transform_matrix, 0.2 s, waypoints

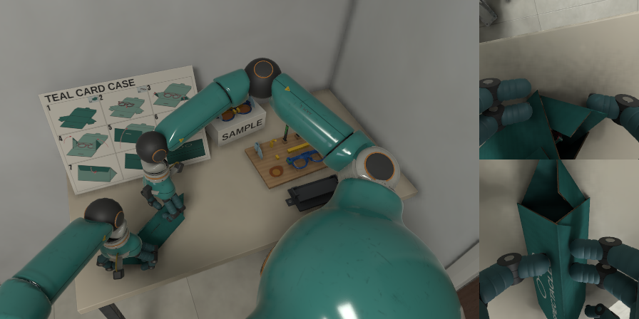R 493 28 51, -4 9 -100, -100 -6 4, 16, tips 0 -17 128, 12 17 130, -12 16 130. L 460 177 19, -4 -1 -100, 72 70 -3, 45, tips 0 32 129, 12 -31 130, -12 -30 130. Base. Camera 53 318 852, 37 -54 -76, -80 -60 3
right matrix: 0.052 -0.998 -0.042 0.493 -0.995 -0.055 0.089 0.028 -0.091 0.038 -0.995 0.051; gripper: 0.016; thumb: 0.000 -0.017 0.128; index: 0.012 0.017 0.130; middle: -0.012 0.016 0.130
left matrix: -0.696 0.717 -0.036 0.460 0.718 0.696 -0.013 0.177 0.015 -0.035 -0.999 0.019; gripper: 0.045; thumb: 0.000 0.032 0.129; index: 0.012 -0.031 0.130; middle: -0.012 -0.030 0.130
base: 0.000 0.000 0.000

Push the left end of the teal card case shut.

right matrix: 0.051 -0.998 -0.045 0.493 -0.995 -0.054 0.087 0.028 -0.089 0.041 -0.995 0.048; gripper: 0.012; thumb: 0.000 -0.016 0.129; index: 0.012 0.015 0.130; middle: -0.012 0.013 0.128
left matrix: -0.696 0.717 -0.035 0.460 0.718 0.696 -0.015 0.167 0.014 -0.035 -0.999 0.025; index: 0.012 -0.030 0.130; middle: -0.012 -0.030 0.131
